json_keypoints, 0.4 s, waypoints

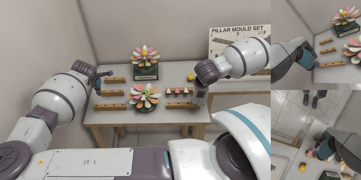R 573 4 83, 76 -22 -62, -52 37 -77, 5, tips 22 40 153, 24 76 155, 8 54 93. L 683 480 170, 0 0 -100, -100 0 0, 5, tips 21 -40 153, 24 -76 155, 8 -55 93. Base. Camera -100 410 928, 68 -10 -72, -25 -96 -11
{"right": {"points": [481.9, 30.6, 157.1, 579.1, -1.0, 93.0, 566.1, 8.2, 73.7], "thumb": [21.5, 39.7, 153.1], "index": [23.7, 76.4, 155.0], "middle": [8.1, 54.0, 92.6]}, "left": {"points": [682.7, 480.3, 290.3, 669.9, 479.9, 170.3, 695.3, 479.9, 170.3], "thumb": [21.2, -39.5, 153.1], "index": [23.6, -76.2, 154.8], "middle": [8.3, -54.6, 93.1]}, "base": [0.0, 0.0, 0.000]}

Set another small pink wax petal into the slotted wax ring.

{"right": {"points": [508.1, 24.7, 127.0, 605.3, -7.8, 63.4, 592.2, 1.5, 43.7], "thumb": [22.0, 39.7, 153.1], "index": [23.7, 75.3, 155.0], "middle": [8.0, 54.0, 92.7]}, "left": {"points": [683.0, 480.6, 290.3, 670.4, 480.2, 170.3, 695.3, 480.1, 170.2], "thumb": [21.1, -39.6, 153.1], "index": [24.2, -75.4, 154.9], "middle": [8.0, -53.8, 92.5]}, "base": [0.2, 0.0, 0.000]}
